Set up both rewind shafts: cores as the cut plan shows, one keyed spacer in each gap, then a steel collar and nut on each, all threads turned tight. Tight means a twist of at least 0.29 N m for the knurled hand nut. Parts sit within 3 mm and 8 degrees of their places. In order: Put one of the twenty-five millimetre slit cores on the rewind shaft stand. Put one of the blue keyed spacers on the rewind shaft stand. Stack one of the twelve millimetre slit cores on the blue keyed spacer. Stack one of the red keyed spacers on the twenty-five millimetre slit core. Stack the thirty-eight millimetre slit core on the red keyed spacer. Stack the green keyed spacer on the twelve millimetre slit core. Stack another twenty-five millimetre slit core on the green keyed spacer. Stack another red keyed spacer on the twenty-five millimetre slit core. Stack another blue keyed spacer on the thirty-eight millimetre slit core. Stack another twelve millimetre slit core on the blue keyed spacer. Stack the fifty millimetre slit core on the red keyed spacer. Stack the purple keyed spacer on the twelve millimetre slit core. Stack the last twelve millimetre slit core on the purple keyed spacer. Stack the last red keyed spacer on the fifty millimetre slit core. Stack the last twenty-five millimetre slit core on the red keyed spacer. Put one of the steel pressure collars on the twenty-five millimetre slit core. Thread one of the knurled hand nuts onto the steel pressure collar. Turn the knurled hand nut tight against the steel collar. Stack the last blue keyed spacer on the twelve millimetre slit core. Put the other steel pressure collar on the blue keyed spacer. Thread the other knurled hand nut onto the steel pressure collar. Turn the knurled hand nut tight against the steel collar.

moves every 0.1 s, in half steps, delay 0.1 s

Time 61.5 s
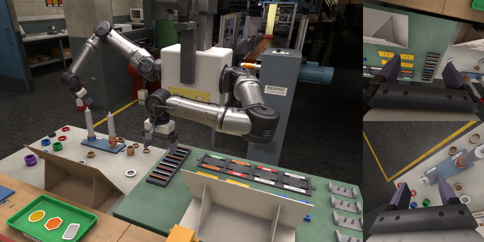C527 R358645599515583553575525439064e395550615 L483628439500600500409500542094e561590417

R415482525521422515500
R415476515525420513500
R416472503527418510500
R420470491531418508500
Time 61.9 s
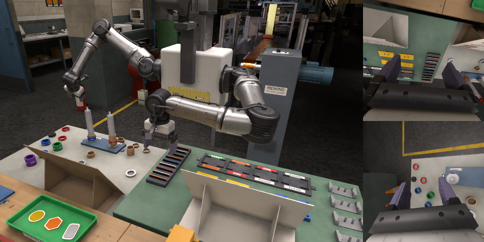C527 R341641604475574563592539491064e394547612 L483628439500600500409500542094e561590417

R425468480534418505500
R432470471535420503500
R441472462536424502500
R450474456534428500500
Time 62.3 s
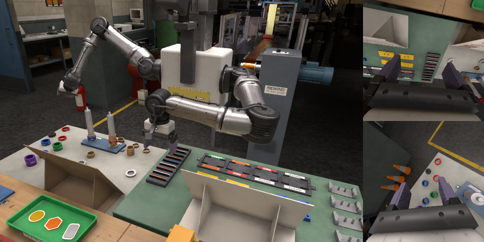C527 R327635599439559553579536550064e393544608 L483628439500600500409500542094e561590417

R460478453534432500500
R470482453534438500500
R477486454533446499500
R483490458528452498500
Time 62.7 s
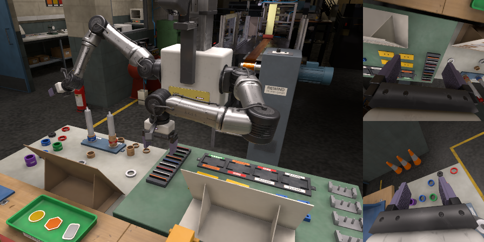C527 R319631590419548533546519587064e393541605 L483628439500600500409500542094e561590417

R487494463523460499500
R492496470520468500500
R496498478514476501500
R499498484510484500500
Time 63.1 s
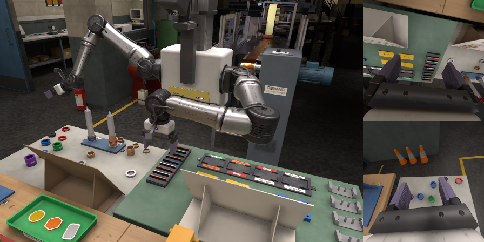C527 R317629583412544518521503598064e392540602 L483628439500600500409500542094e561590417

hold
hold
R498500499500500500500
hold
R500500500
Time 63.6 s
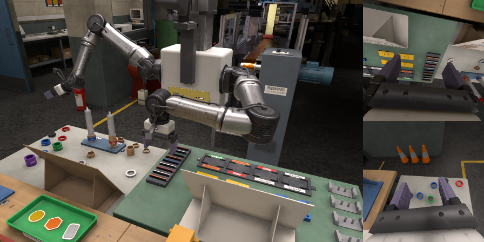C527 R317629581411544515516500599064e392540602 L483628439500600500409500542094e561590417

R499514502500502500504
R496536502500508500500
R492566501500512500500
R487588501500514500500
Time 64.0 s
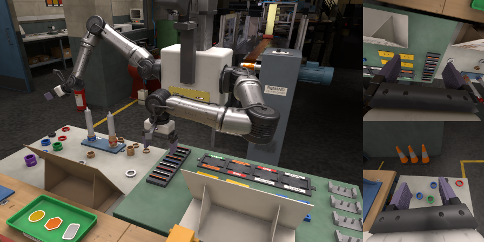C527 R316632581412544517519500598065e390543602 L483628439500600500409500542094e561590417

R486602499500514500500
R486604499500512500500
R487604501500512500500
R489604502500510500500
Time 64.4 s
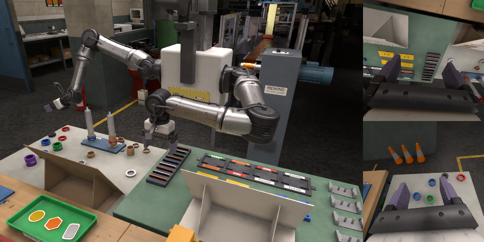C527 R313652581414544525528500596068e381561600 L483628439500600500409500542094e561590417

R490604500500510500500
R493604500500508500500
R496604499500506500500
R497604500
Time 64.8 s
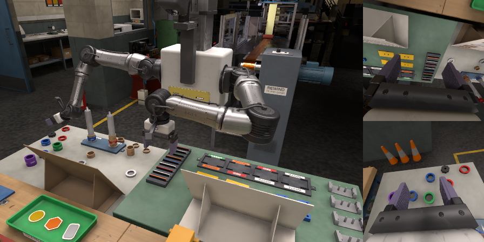C527 R311673581416544531534500594068e376582598 L483628439500600500409500542094e561590417

R494604501500502500500
R492600501
R490586503
R489566505
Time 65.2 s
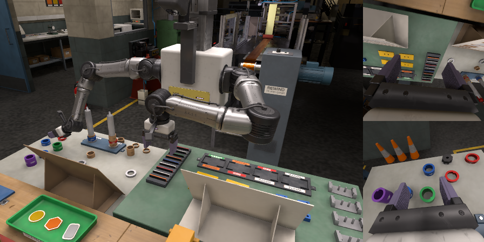C527 R310694582416544533536500593068e376602594 L483628439500600500409500542094e561590417

R492542504
hold
hold
hold
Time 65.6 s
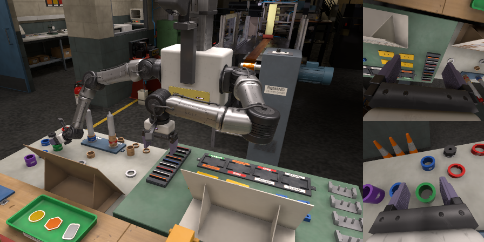C527 R308704582416544532536500593068e378612592 L483628439500600500409500542094e561590417

R499500502
R497508500500502500500
R496522502500506500500
R493534502500510500500
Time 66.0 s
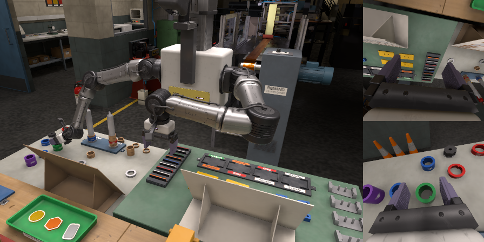C527 R308704583416544533536500593068e378613592 L483628439500600500409500542094e561590417

R493540502500510500500
R493536502500508500500
R496526502
R496516502500502500500
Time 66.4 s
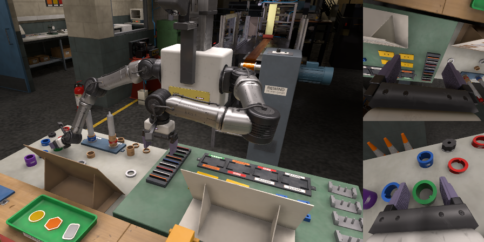C527 R307712583419544538542500591068e380622588 L483628439500600500409500542094e561590417

hold
R500502500
hold
R500498500500500500474
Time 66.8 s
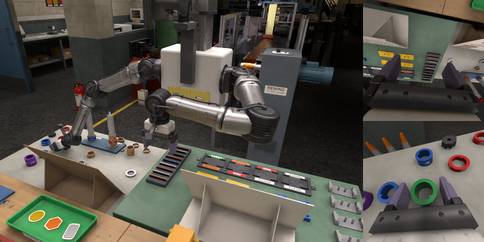C527 R306714583419544539543500590068e381624587 L483628439500600500409500542094e561590417

hold
R500500500
hold
hold
hold
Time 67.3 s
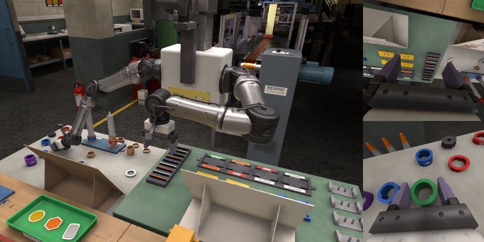C527 R306714583419544539543500590055e381624587 L483628439500600500409500542094e561590417

hold
hold
R500484500
R500456500
R497422500500498500500
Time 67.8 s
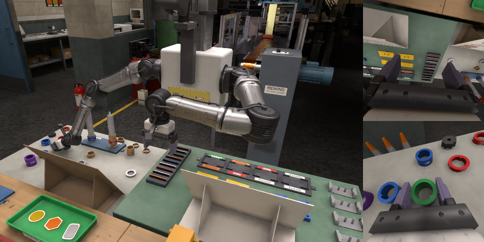C527 R306713583419544539543500590052e380623588 L483628439500600500409500542094e561590417

R498400503500494500500
R500390503500488500500
R504386501500484500500
R506386499500480500500
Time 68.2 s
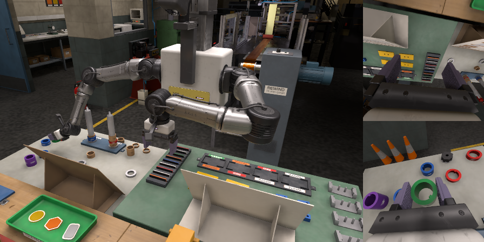C527 R307695583417544535539500592052e376604594 L483628439500600500409500542094e561590417

R509388501500476500500
R520392507500472500500
R533396512500468500500e520376517
R549406518500464500500
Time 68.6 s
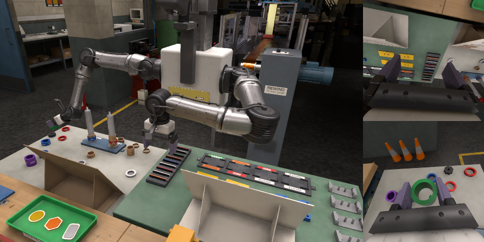C527 R309672583413544521524500597052e376578597 L483628439500600500409500542094e561590417

R564418524500462500500
R578430532500460500500
R587440534500460500500
R591450534500460500500
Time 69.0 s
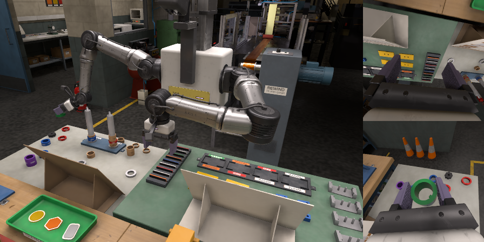C527 R321655588410544498498500600052e383556600 L483628439500600500409500542094e561590417

R595456537500460500500
R596466538500462500500
R598478539500466500500
R585496532500474500500
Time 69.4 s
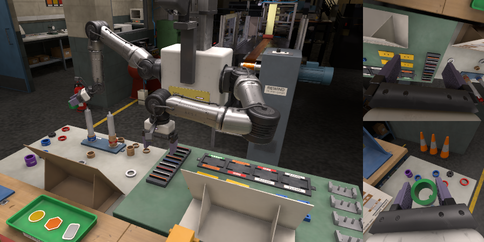C527 R340646596414544474471500596052e389544602 L483628439500600500409500542094e561590417

R564512524500482500500
R538518515500488500500
R517512507
hold
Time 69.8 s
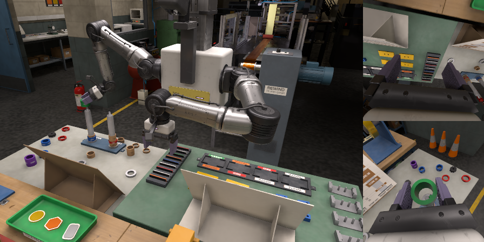C527 R354647601419544462457500590052e389546604 L483628439500600500409500542094e561590417

hold
hold
R499512502500502500500
R499526502
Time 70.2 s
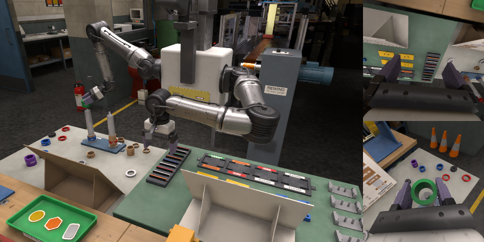C527 R354647601419544461457500590052e389547604 L483628439500600500409500542094e561590417

R500534500
R500532500
R500526500
R500518500
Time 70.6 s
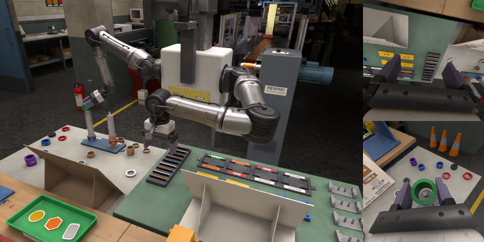C527 R354654601419544462457500590052e386553605 L483628439500600500409500542094e561590417

R500516500
R500516500
R500526500
R500540500
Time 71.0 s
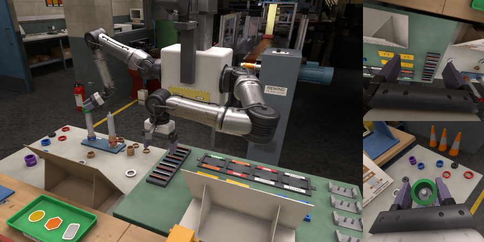C527 R354657601419544462457500591052e385556605 L483628439500600500409500542094e561590417

R500564500
R500584500
R500596500
R500598500500502500500
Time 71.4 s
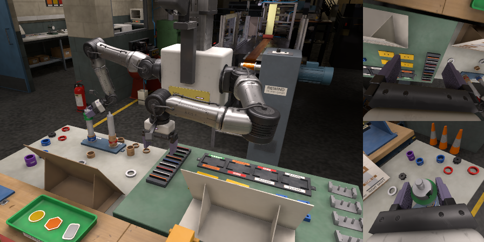C527 R354672601419544462457500590052e381569605 L483628439500600500409500542094e561590417

R500598500
R500594500
R500574500
R500552500
